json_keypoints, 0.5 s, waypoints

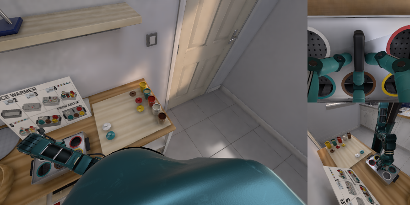R 456 375 935, 6 -3 -100, -51 -86 0, 23, tips 0 -21 152, 18 10 152, -15 9 151. Base. Camera 95 -32 1606, 52 -26 -82, -45 -89 0
{"arm": {"points": [448.7, 378.8, 1054.4, 466.8, 393.2, 934.7, 444.8, 356.5, 934.7], "thumb": [0.0, -21.4, 151.9], "index": [17.6, 10.2, 152.1], "middle": [-15.0, 8.6, 151.2]}, "base": [0.0, 0.0, 0.000]}

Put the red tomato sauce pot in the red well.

{"arm": {"points": [450.9, 372.1, 1084.4, 472.7, 392.6, 964.8, 443.3, 343.7, 964.6], "thumb": [0.0, -28.9, 152.4], "index": [25.3, 14.5, 152.4], "middle": [-25.2, 14.9, 152.4]}, "base": [0.0, 0.0, 0.001]}
